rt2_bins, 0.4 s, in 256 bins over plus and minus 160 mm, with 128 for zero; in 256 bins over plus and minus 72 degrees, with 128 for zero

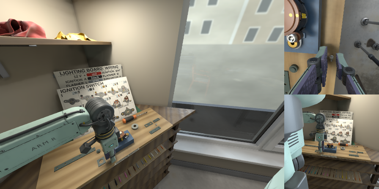R 509 -44 55, 0 0 -100, -98 -18 0, 15. Base. Camera 236 -44 483, 77 -43 -47, -48 -87 0

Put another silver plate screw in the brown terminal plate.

0 127 128 116 128 128 128 222 128 128 128
